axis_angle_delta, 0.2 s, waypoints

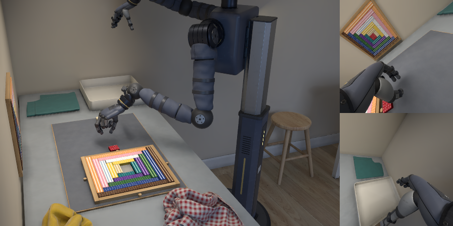R 622 4 430, 0 0 -100, 100 0 0, 96, tips 15 -12 123, 21 106 124, 4 106 125, -13 107 122, -28 104 102. L 422 438 63, 10 12 -99, -64 -75 -16, 27, tips 15 -26 124, 24 -67 126, 6 -68 125, -10 -40 66, -22 -39 60. Base. Camera -517 1609 804, 43 -81 -40, -88 -47 1

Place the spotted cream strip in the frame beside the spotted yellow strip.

right position: 0.0 0.0 0.0
left position: 3.9 -3.8 0.0; rotation: -0.77 0.64 0.00 2.2; gripper: 2.7; thumb: -0.1 0.0 0.0; index: 0.0 0.0 0.0; middle: 0.0 0.1 0.0; little: 0.0 0.0 0.0
base: 0.0 0.0 0.0
